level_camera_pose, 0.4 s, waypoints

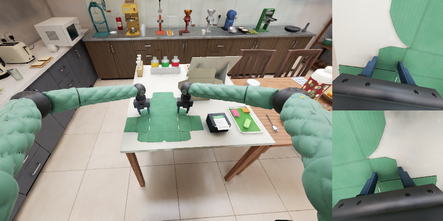R 125 731 710, -6 100 0, 100 6 3, 57. L -164 732 700, 5 100 1, 100 -5 3, 56. Base. Head -2 45. Camera 746, 0 71 70, 100 0 0
R531683427494600500600506503057 L459683425505600501600495503056 B500500500 E500500

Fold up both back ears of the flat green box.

R527683423493600499600507503055 L456684420506600500600494503056 E499500
